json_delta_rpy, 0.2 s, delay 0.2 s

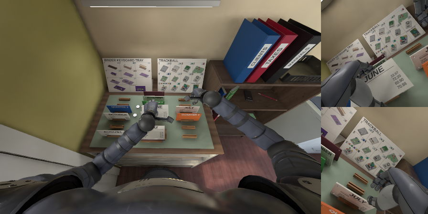R 560 -212 177, 16 1 -99, 99 -1 16, 20, tips 15 30 125, 21 65 125, 4 65 125, -13 65 121, -27 67 109. L 491 30 152, 30 -6 -95, -95 0 -30, 87, tips 15 5 124, 21 -97 125, 4 -96 125, -13 -95 121, -27 -93 107. Base. Head 0 54. Camera 122 -1 717, 58 0 -81, 0 -100 0

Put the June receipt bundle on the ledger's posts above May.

{"right": {"position": {"x": -0.3, "y": 0.0, "z": 0.2}, "rotation": {"roll": -0.1, "pitch": -0.1, "yaw": -0.1}, "grip": 0.22}, "left": {"position": {"x": -24.1, "y": 8.4, "z": -15.3}, "rotation": {"roll": 0.2, "pitch": 6.6, "yaw": -0.5}, "grip": 0.87}}
